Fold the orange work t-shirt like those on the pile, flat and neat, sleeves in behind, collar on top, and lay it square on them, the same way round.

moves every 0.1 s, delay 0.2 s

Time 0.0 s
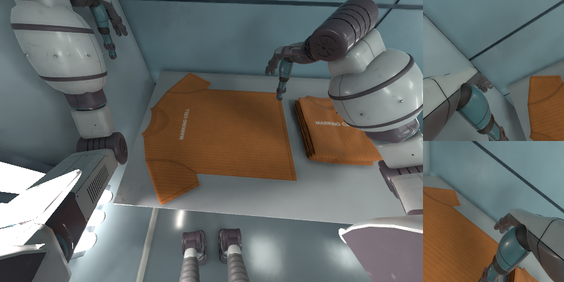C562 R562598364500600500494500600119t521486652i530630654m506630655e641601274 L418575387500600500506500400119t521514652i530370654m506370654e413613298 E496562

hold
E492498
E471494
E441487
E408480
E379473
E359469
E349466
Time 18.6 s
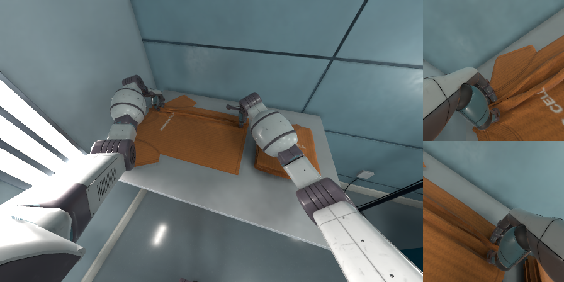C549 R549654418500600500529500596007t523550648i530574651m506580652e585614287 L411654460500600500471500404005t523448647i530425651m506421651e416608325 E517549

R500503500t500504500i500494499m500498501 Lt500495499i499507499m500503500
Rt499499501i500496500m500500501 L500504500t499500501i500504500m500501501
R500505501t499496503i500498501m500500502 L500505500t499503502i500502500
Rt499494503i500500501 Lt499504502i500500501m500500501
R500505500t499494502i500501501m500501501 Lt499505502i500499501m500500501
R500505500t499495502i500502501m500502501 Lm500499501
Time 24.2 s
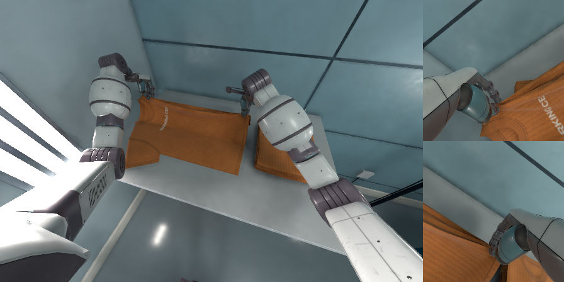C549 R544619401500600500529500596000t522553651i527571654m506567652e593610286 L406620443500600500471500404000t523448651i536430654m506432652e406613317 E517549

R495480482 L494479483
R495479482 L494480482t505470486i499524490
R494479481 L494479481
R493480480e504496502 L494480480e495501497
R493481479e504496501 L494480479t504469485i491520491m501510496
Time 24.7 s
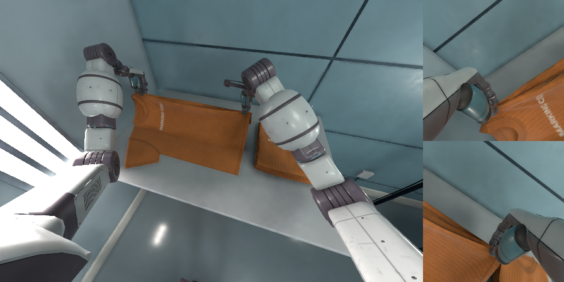C549 R541608391500600500529500596000t522553651i527571654m506567652e594609286 L403608433500600500471500404000t522448651i538432654m506432653e402613314 E517549

R494482479e502497501 L494481479i489517492
R493482479e501497502 L493481479i490518491
R493484480 L493484480i495522489
R494486482 L494486482t508470486
R495488485 L495489485i501524489
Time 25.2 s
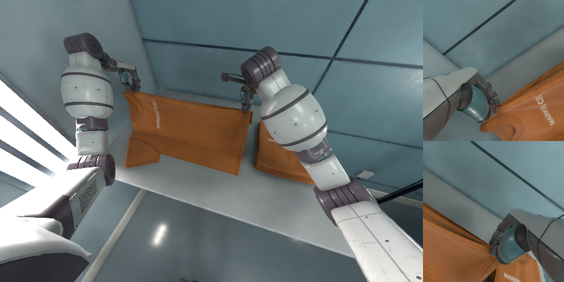C549 R537598380500600500529500596000t522553651i527571654m506567652e596608286 L399598422500600500471500404000t516446651i528430654m506429655e398615311 E517549

R496491487 L496491488
R497494490 L497493491
R498496493 L498495493
hold
L499499499
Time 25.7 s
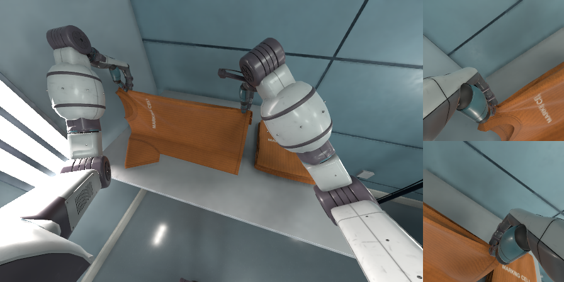C549 R535594374500600500529500596000t522553651i527571654m506567652e595608286 L398594416500600500471500404000t515447651i526430654m505429655e396615310 E517549

R500500500
hold
hold
hold
hold
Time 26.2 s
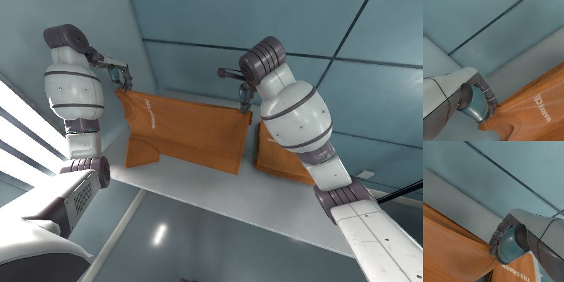C549 R535593373500600499529501596000t522553651i527571654m506567652e595608287 L397593415500600500471500404000t515447651i526430654m505429655e396615310 E517549

hold
hold
hold
hold
hold
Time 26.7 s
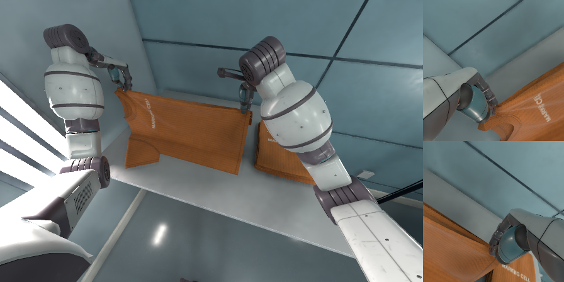C549 R535593373500600499529501596000t522553651i527571654m506567652e595608287 L397593415500600500471500404000t515447651i526430654m505429655e396615310 E517549

hold
hold
hold
hold
R501502501 L500502501
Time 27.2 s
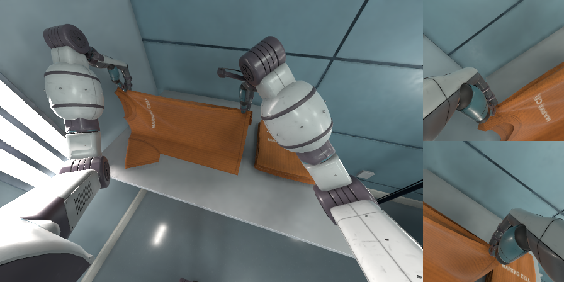C549 R535593373500600499529501596000t522553651i527571654m506567652e595608287 L397593415500600500471500404000t515447651i526430654m505429655e396615310 E517549

R501504502 L500504502
R501507503 L501507503
R501508504 L501508504
R502511505 L501511506
R502513506 L502513507
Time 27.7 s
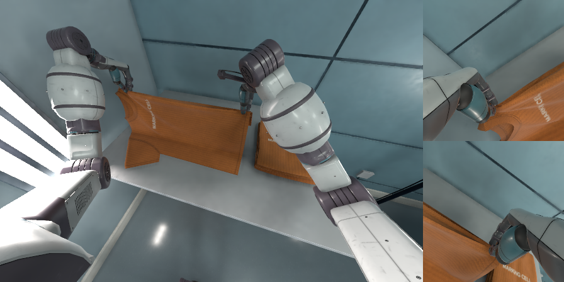C549 R536596374500600499529501596000t522553651i527571654m506567652e595609286 L398596416500600500471500404000t515447651i526430654m505429655e396615309 E517549

R502515507501500500500 L503515508
R503516509 L503515509
R504517511 L503517511
R504518512 L504518513
R505519514 L504518514
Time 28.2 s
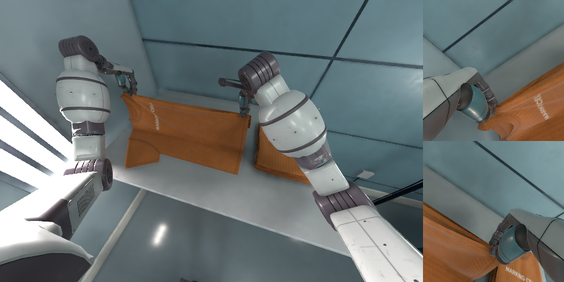C549 R537604379500600500529500596000t522553651i527571654m506567652e595611283 L399604421500600499471499404000t515447651i526430654m505429655e398617309 E517549

R505518515e502502497 L504518514
R505518515e502501498 L504518515
R505517515 L505518515
R506518515 L505517516
R506517516 L505517516
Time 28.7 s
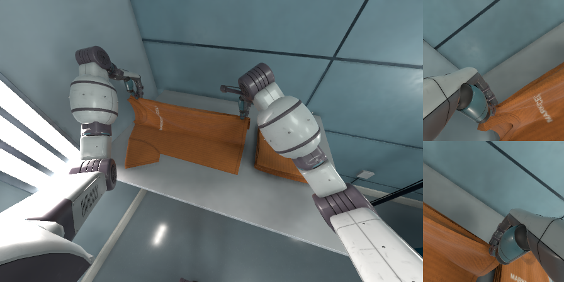C549 R539615388500600500529500596000t522553651i527571654m506567652e595613282 L402615430500600499471499404000t515447651i526430654m505429655e401618310 E517549

R506517517 L505516516e510500505
R505516517 L505517516
R505516517 L505516517
R505516517 L505516518
R506516518 L505516517
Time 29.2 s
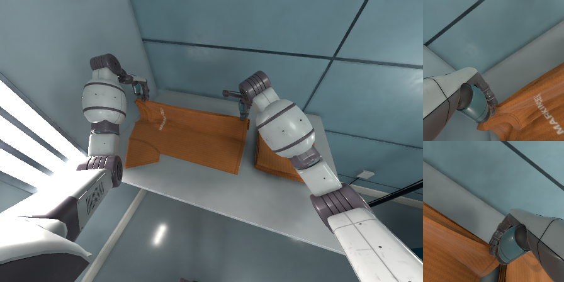C549 R542623396500600499529500596000t522553651i527571654m506567652e593613283 L404623438500600499471499404000t515447651i526430654m505429655e405616314 E517549

R506516518 L505517517
R506515518 L505515517
R506515517 L505515517
R506515517 L505516517
R505516517e497496504 L505515517
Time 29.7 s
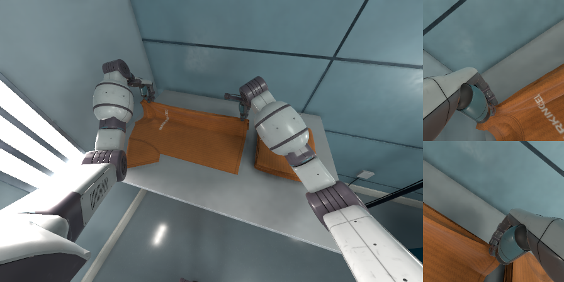C549 R545632405500600499529501596000t522553651i527571654m506567652e591613285 L407632447500600499471499404000t515447651i526430654m505429655e409613318 E517549

R505515518 L505515517
R506515518 L505515517
R506515518 L505516517
R506515518 L505515518
R506514518 L505515518
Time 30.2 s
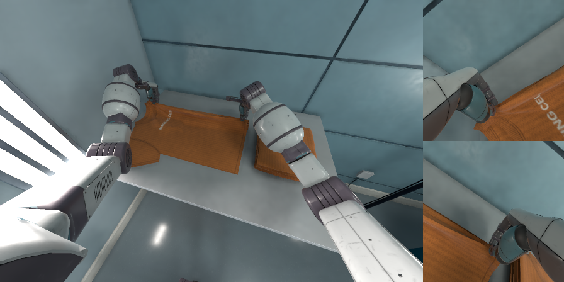C549 R548640415500600499529501596000t522553651i527571654m506567652e588611288 L410640456500600499471499404000t515447651i526430654m505429655e414608324 E517549

R506514518 L505514518
R506512518 L505512517
R505510516 L505510516
R504508514 L504508515
R504507513 L504507513
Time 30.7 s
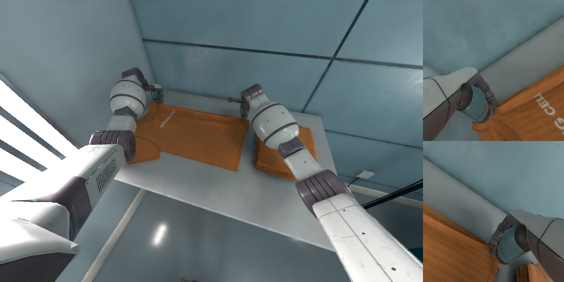C549 R550648424500600499529501596000t522553651i527571654m506567652e583608292 L413648466500600499471499404000t515447651i526430654m505429655e418599331 E517549

R504505512 L503506511
R503504509 L503505509
R503503507 L502503507
R502502505 L502502505
R501501503
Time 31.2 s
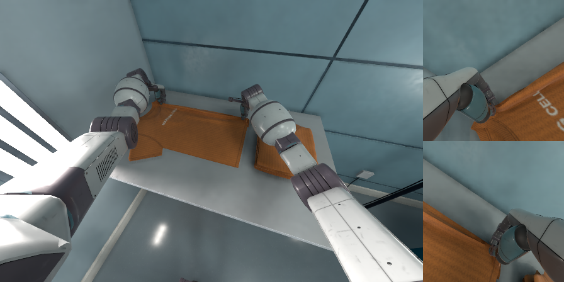C549 R552651429500600499529500596000t522553651i527571654m506567652e580606295 L415651471500600499471499404000t515447651i526430654m505429655e421590337 E517549

hold
hold
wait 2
Rt503523489i502482492m500495497 Lt510475489i503520491m501510495
Rt501500498i502500498m500510501 Lt508499499i503501498m501495499
Rt500474503i502521501m500521502 Lt506527503i502479500m500481499
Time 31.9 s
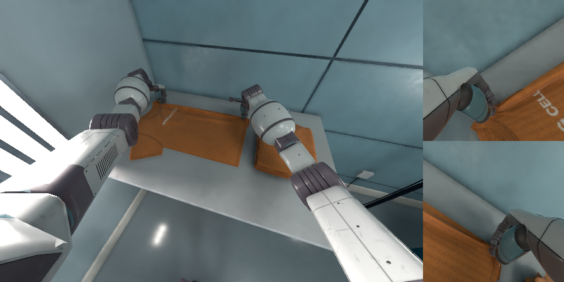C549 R552651430500600500529500596000t522553651i527571654m506567652e579605295 L415651472500600500471500404000t515447651i526430654m505429655e421589337 E517549

Rt499464503i501525501m500526502 Lt504537503i500476501m500474500
Rt499465502i501526501m500519501 L500500501t503538502i500471500m500477500
Rt499482500i500513500m500514500 Lt500518500i500485500m500488500
Rt500494500i500504500 Li500494500
Lt500499500
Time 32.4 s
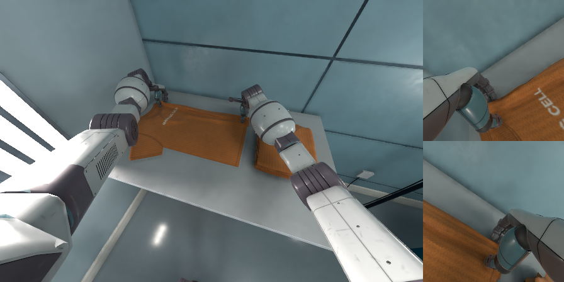C549 R552651430500600500529500596059t521517653i530599654m506595654e579605295 L415651472500600500471500404063t522484653i530401654m506401654e421588337 E517549

R500500500
Lt500499500
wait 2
R500495501 L500495500
R500490501 L501490500
R500483501500501501500 L501483500
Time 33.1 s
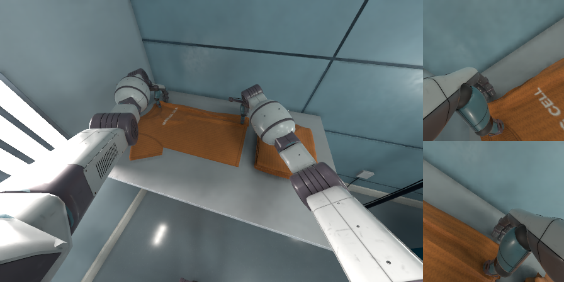C549 R552649430500600500529500596063t521516653i530599655m506599654e579605295 L415649472500600500471500404063t522484653i530400655m506400654e421589337 E517549

R500480500e506492503 L501480500500500499500
R500478499500500500500 L499478499
R499480496 L498480497
R497482492 L497482492
R495483489 L496483487
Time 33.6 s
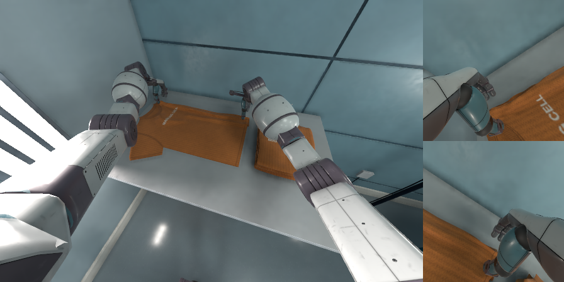C549 R552640430500600500529500596063t521516653i530599655m506599654e582602296 L415640472500600500471500404063t522484653i530400655m506400654e420590336 E517549

R493484484 L494484483
R493485481 L492485481
R494489483 L493489483
R495494487 L495493487
R497498494 L498497493
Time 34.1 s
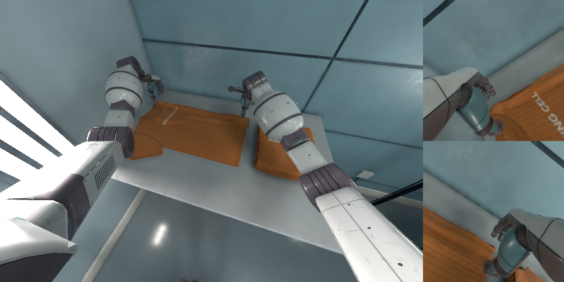C549 R549631421500600501529499596063t521516653i530599655m506599654e586605293 L412631463500600500471501404063t522484653i530400655m506400654e415600330 E517549

hold
hold
R500500500
R500499498t500501500 L499500499
R498499494 L497500494i500501500m500501500
